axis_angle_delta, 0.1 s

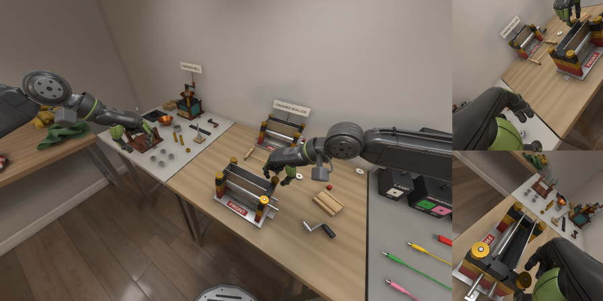R 428 -128 141, 0 0 -100, 50 87 0, 20, tips 15 22 124, 15 72 125, 6 43 74, -10 41 66, -21 39 60. L 454 307 231, -1 -1 -100, -64 77 0, 36, tips 15 -21 124, 23 -72 125, 6 -72 125, -10 -41 66, -21 -39 59. Base. Camera 106 7 548, 74 6 -67, 8 -100 0

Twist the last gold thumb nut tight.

right position: 0.1 0.1 0.1; rotation: 0.77 -0.64 0.03 0.6; gripper: 1.6; thumb: 0.0 0.4 0.0; index: 0.0 -0.4 0.0; middle: 0.0 0.0 0.0; ring: 0.0 0.0 -0.1; little: 0.0 0.0 0.0
left position: 0.0 0.0 0.0; gripper: 3.6; thumb: 0.0 0.1 0.0; index: 0.0 -0.1 0.0; middle: 0.0 0.0 0.0; ring: 0.0 0.0 -0.1; little: 0.1 0.0 0.0
base: 0.0 0.0 0.0
